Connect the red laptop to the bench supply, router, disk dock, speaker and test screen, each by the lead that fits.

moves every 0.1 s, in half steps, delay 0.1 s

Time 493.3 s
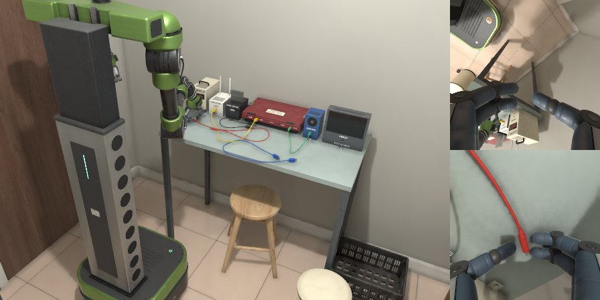C532 R459746723498600505412500453022t500479630i512519631m488517630e444707627 L358699742530595506479500598018t500518629i512483630m488483630e345710663

R502462492t500504499i500498499m500499500
Rt500503498i500498499m500498499
Rt500500501i500501501m500501501
R501498498
Rt500499501
hold
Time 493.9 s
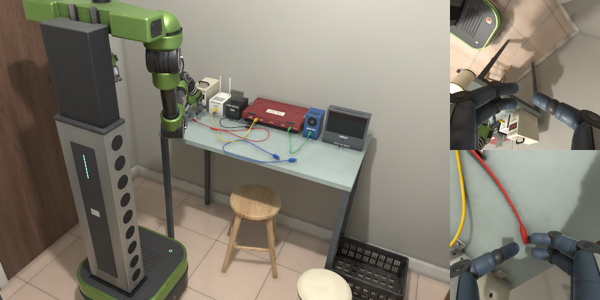C532 R460741723498600505412500453015t500484629i512516630m488515630e444706628 L358699742530595506479500598018t500518629i512483630m488483630e345710663

hold
R501508496500494500500
R503520497500486500500
R504530495500480500500
R506532496500480500500
R503532497500486500500
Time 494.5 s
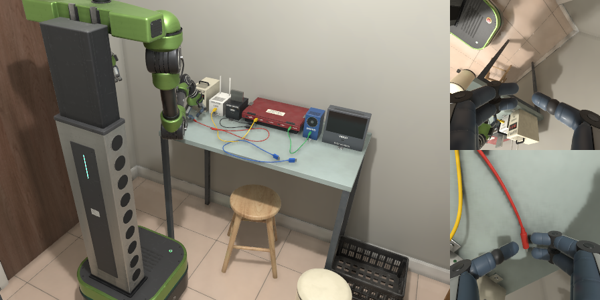C532 R460744722497600504416500446016t500483629i512516631m488515630e444707626 L358699742530595506479500598018t500518629i512483630m488483630e345710663

R501532496
R501528498
R501522498
hold
Rt500503501i500496500m500496500
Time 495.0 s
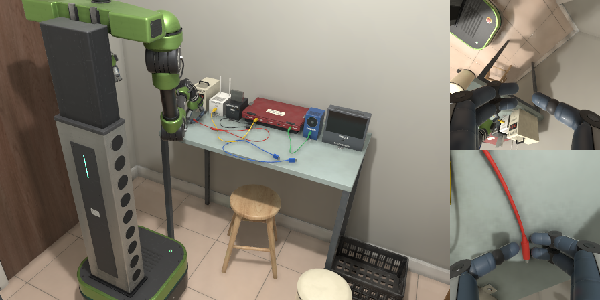C532 R461749722497600504418500442015t500484628i512516630m488515630e444707624 L358699742530595506479500598018t500518629i512483630m488483630e345710663

Rm500495500
Ri500496500m500495500
Rt500503502i500496501m500495500
Rt500503502i500496501m500499500
Rt500498502i500496501m500501500
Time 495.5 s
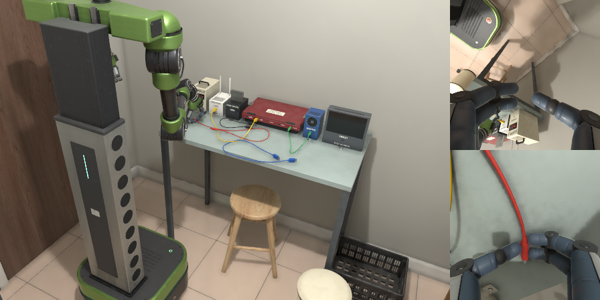C532 R461749723497600505418501442006t500487628i512511630m488510631e444707625 L358699742530595506479500598018t500518629i512483630m488483630e345710663

Rt500499501i500501500m500499499
Rt500503499i500499499m500495498
Rt500507497i500497498m500492497
Rt500508496i500495497m500492496
Ri500494497
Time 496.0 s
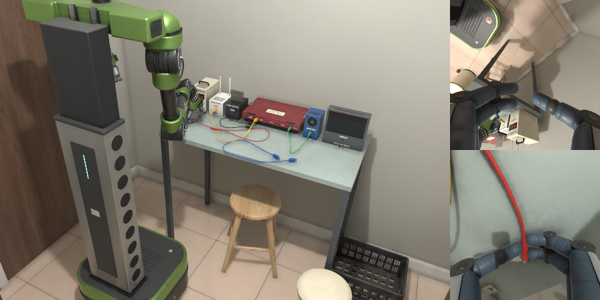C532 R461749723497600505418501442004t500489627i512510629m488509630e444707625 L358699742530595506479500598018t500518629i512483630m488483630e345710663

R499500496
R499492496i500495498
R499484496
R499476496
R501470498
